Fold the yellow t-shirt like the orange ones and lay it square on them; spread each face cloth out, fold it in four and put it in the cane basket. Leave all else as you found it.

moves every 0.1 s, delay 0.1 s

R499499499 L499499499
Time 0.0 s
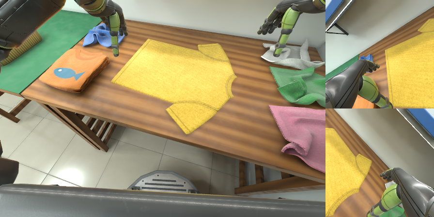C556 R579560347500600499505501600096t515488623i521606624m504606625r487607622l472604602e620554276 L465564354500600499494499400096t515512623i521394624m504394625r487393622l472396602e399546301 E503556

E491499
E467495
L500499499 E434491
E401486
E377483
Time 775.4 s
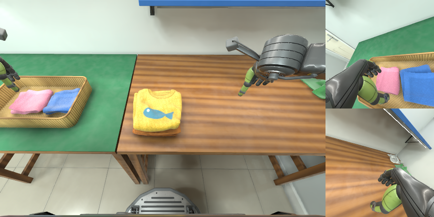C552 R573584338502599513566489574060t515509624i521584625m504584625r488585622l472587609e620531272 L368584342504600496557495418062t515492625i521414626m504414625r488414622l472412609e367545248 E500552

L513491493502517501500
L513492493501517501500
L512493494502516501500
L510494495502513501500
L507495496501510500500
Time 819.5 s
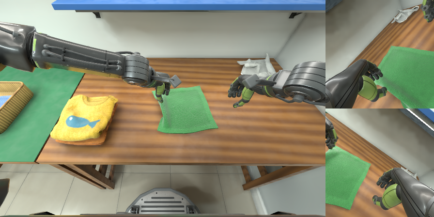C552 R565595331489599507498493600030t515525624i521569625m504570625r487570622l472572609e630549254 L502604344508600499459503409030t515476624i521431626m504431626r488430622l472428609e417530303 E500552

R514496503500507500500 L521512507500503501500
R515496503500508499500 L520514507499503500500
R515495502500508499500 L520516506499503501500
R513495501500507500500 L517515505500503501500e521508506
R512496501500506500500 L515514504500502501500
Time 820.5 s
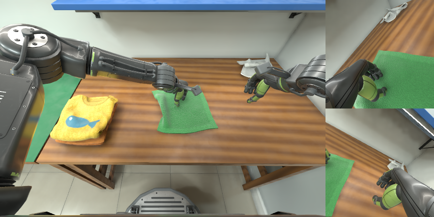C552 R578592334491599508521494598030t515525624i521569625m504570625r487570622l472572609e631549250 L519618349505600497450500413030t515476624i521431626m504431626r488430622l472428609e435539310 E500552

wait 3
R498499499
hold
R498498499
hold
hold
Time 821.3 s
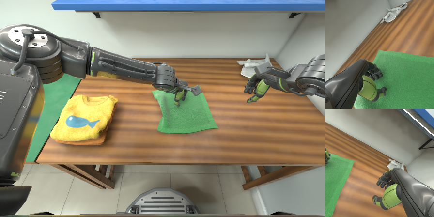C552 R577592334491599509520494598030t515525624i521569625m504570625r487570622l472572609e631549251 L519618349505600497450500413030t515476624i521431626m504431626r488430622l472428609e435539310 E500552

R499499499
hold
L499499499
L499500499
hold
L499500499
hold
L501500499
L505500499500501500500
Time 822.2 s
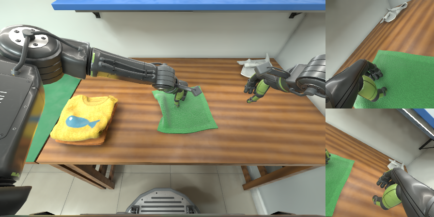C552 R577592334491599508520494598030t515525624i521569625m504570625r487570622l472572609e631549251 L519618349505600497450500413030t515476624i521431626m504431626r488430622l472428609e435539310 E500552

L508500499
L511500499500501500500
L511500499500502500500
L512501498
L511501499500502500500
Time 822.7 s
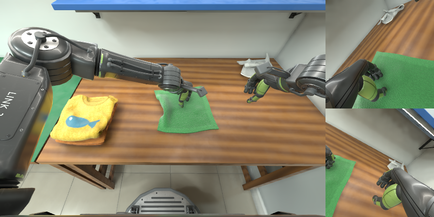C552 R577592334491599508520494598030t515525624i521569625m504570625r487570622l472572609e631549251 L524619349505600497448500414030t515476624i521431626m504431625r488430622l472428609e439541311 E500552

L511500498
L510500498500501500500m500499500
L509500499500501500500
L507500499500501500500m500498500
L504499499
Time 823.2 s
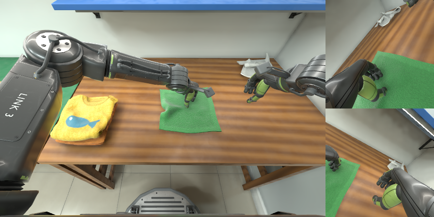C552 R577592334491599509520494598030t515525624i521569625m504570625r487570622l472572609e631549251 L530619349504600497446499416029t515476624i521431626m504432625r488430622l472428609e444542311 E500552

L502499499
hold
Lm500499501
Li501500500
L499498499
R499500499 L499492499t500500501
R500502499 L498485499i500500499
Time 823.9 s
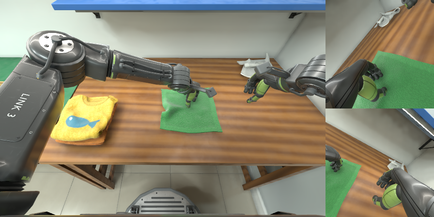C552 R577592334491599508520494598030t515525624i521569625m504570625r487570622l472572609e631549251 L531619349504600497446499416030t515476624i521431626m504430625r488430622l472428609e446542311 E500552

R500504499 L496478498
R499505499 L494477496t500500499i499500500m500501500
R496506498500499500500 L490482495500499499500t500500499
R493506496500497500500 L485491492500497499500e486489497
R489507494500495499500 L478495489500494499500
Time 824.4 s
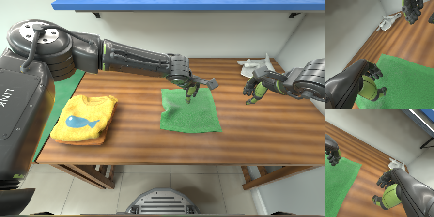C552 R577595334490599508520494598030t515525624i521569625m504570625r487570622l472572609e631550251 L529610347505600497446500416030t515476624i521431625m504430626r488430622l472428609e441537310 E500552

R486507492500493499500 L472496486499492499500
R482507491499491500500e499498501 L468496484499491498500
R480508490499490500500e499497503 L467497481499489498500
R478508489499490500500 L469498480499488498500
R478509489499491500500 L472498480499489498500
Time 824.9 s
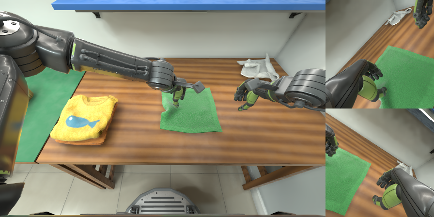C552 R569600330490599506506495600030t515525624i521569625m504570625r487570622l472572609e631550252 L514608340508600497460500408030t515476624i521431625m504431626r488430622l472428609e428533308 E500552

R479510490499492500500 L479499481500490499500
R480512489499493500500 L486500482500491500500
R481514490499494500500 L491504483499493500500e500498499
R481515491498495500500 L495508483499494500500
R483516492498496500500 L497511484500494500500
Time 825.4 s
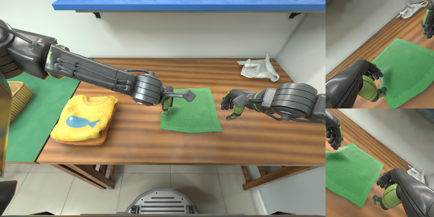C552 R559606325490599502491497600030t515525624i521569625m504570625r487570622l472572609e630551256 L504608330511599498478501403030t515476624i521431625m504431626r488430622l472428609e421532306 E500552

R485515492498497500500 L498513486500495500500
R488511494499498499500 L498511490500497500500
R491507496 L499507492500498500500
R495503497 L499503496
L499500498
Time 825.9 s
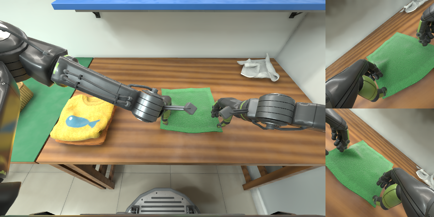C552 R552614321490600499486499599030t515525624i521569625m504570625r487570622l472572609e627553262 L504614324511599499486501401030t515476624i521431625m504431626r488430622l472428609e424536307 E500552

hold
hold
R499500499
R499503499 L500502499
R499507499 L500506498
R499508499 L500508498
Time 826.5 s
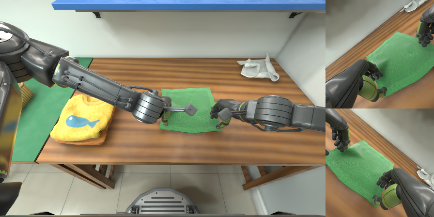C552 R551615321490600499486499599030t515525624i521569625m504570625r487570622l472572609e627554263 L504615324511599499486500401030t515476624i521431625m504431626r488430622l472428609e424537308 E500552

R499508499 L499507498
R499508499 L499507498
R499508498 L500507498
R499506498 L500505498
R499505498499500500500 Lm500499500
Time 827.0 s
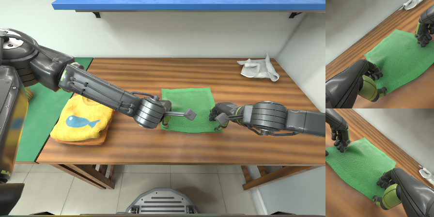C552 R551619321490600500486499599030t515524624i521569625m504569625r487570622l472572609e627555263 L504619323511599499486501401030t515476624i521431625m504431625r488430622l472428609e425540309 E500552

L499502499
R499503499m500500501 L499502499
Lt500500501
Lr500500499
R499502498 Li501499500
Lm500500501
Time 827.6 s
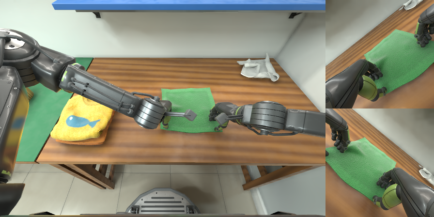C552 R551619321490600500486499599030t515525624i521569625m504569625r487570622l472572609e627555264 L504619323511599499486501401029t515475625i521431625m504431625r488430621l472428609e425540309 E500552

Lt501501500
Rm499500501 L499501499r500500501
hold
Lt501501500i499500500
hold
R500503499m500501501
Rt500505500i500496500m501495501r500495500l500495500 Lt500495500i500505500m500505500r500506500l500505500
Rm501495500
Ri500495500m500495500r500495500l500495500 L499502499t500495500i500505500m500505500r500506500l500505500
Rt500505500i500495500m500495500r500495500l500495500 Lt500495500i500505500m500505500r500506500l500505500
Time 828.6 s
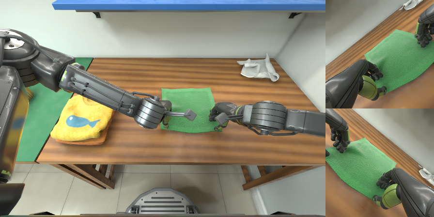C552 R551619321490600500486499599024t515527625i521566625m504566625r487566622l472568609e627555264 L504619323511599499486501401024t515473625i521434625m504434625r488435622l472432609e425540309 E500552

Rt500505500i500495500m500495500r500495500l500494500 Lt500495500i500505500m500504500r500506500l500505500
R500502498t500505500i500495500m500495500r500495500l500494500 Lt500495500i500505500m500504500r500506500l500505500
Rt500505500i500495500m500496500r500495500l500494500 Lt500494500i500505500m500504501r500506500l500505500
Rt500506500i500495500m500496501r500495500l500494500 Lt500494500i500505500m500504501r500506500l500505500
R499503499t500506500i500495500m500496501r500495500l500494500 Lt500494500i500506500m500504501r500506500l500505500
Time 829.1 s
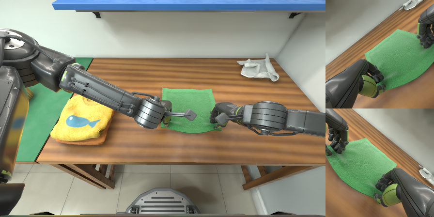C552 R551619321490600499486499599011t515533625i521559625m504559625r487559622l472560609e627555264 L504619323511599499485501401011t515467625i521441626m504440625r488443622l472439609e425540309 E500552

Rt500506500i500494500m500496501r500495500l500494500 Lt500494500i500506500m500505500r500506499l500505500
Rt500507499i500494500m500495500r500495500l500494500 Lt499493499i500506499m500505500r500506499l500505500
R500503498t500508499i500493499m500495500r500494500l501495500 Lt500491499i500508499m500505500l500505500
R500503498t500504499i500492498m500495500r500494500 Lt500495499i500506499m500506500l500505500
Rt501521493i499489496m500496498 Lt501480493i499512496m500505498l500504500
